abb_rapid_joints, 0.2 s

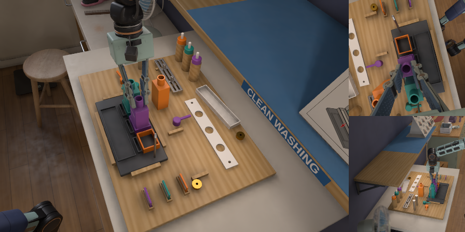R joints -33 33 -40 85 7 73 104, 538 -15 149, -8 -24 -97, -94 33 0, 23. Torso joints 307. Base. Camera 250 -398 671, 48 41 -78, 72 -69 8
MoveAbsJ [-33.0,32.9,-40.2,85.2,6.8,72.8,103.9], vmax, fine, tool0;
g_MoveTo 22.7;
Set_torso [307.2];
Set_base [0.0,0.0,0.0];

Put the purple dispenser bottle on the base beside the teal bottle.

MoveAbsJ [-32.9,33.0,-40.2,85.1,6.8,72.9,103.9], vmax, fine, tool0;
g_MoveTo 45.9;
